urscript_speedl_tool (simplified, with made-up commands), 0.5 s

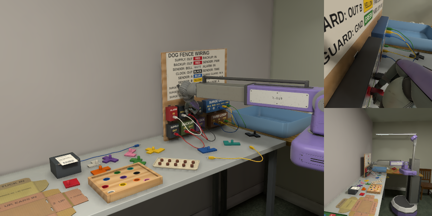R 147 455 1802, -35 86 38, 88 15 46, 0, tips 11 42 119, 16 63 122, 7 33 70, -8 29 64, -17 31 57. Base. Camera 626, -1 22 97, 100 3 0

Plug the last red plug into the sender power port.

speedl(in_tool([0.002, 0.000, 0.001, 0.00, 0.01, 0.00]), a=5)
rq_move(255)
set_thumb([-0.010, -0.009, 0.006])
set_index([-0.004, 0.018, 0.009])
set_middle([0.000, 0.000, 0.000])
set_ring([0.000, 0.000, 0.000])
set_little([0.000, 0.000, 0.000])
set_base([0.000, 0.000, 0.000])
